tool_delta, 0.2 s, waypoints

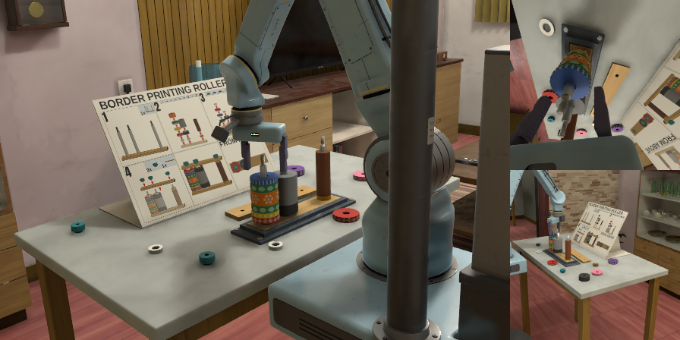R -30 346 1162, 0 100 0, -93 0 38, 69. Base. Camera 489, -2 30 96, 100 5 0

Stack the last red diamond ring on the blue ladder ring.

R473485472499509511500 B500500500
